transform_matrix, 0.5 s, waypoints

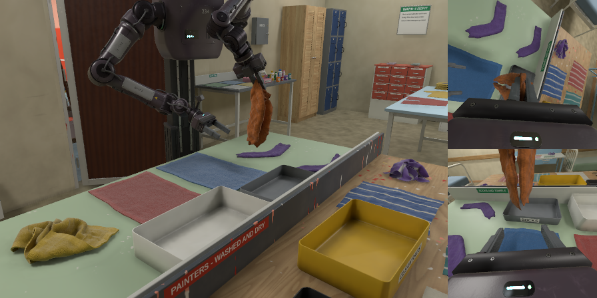R 386 -24 186, 75 51 -42, 56 -83 0, 80. L 506 78 379, 3 54 -84, 75 54 38, 9. Base. Camera 1564 -671 562, -83 46 -31, 49 87 0
right matrix: 0.346 0.560 0.753 0.386 0.236 -0.829 0.507 -0.024 0.908 0.002 -0.419 0.186; gripper: 0.080
left matrix: -0.658 0.752 0.028 0.506 0.642 0.542 0.543 0.078 0.394 0.375 -0.839 0.379; gripper: 0.009
base: 0.000 0.000 0.000

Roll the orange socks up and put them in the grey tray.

right matrix: 0.346 0.560 0.753 0.386 0.237 -0.829 0.507 -0.024 0.908 0.003 -0.420 0.186
left matrix: -0.659 0.752 0.028 0.506 0.641 0.541 0.544 0.079 0.394 0.377 -0.838 0.379; gripper: 0.006
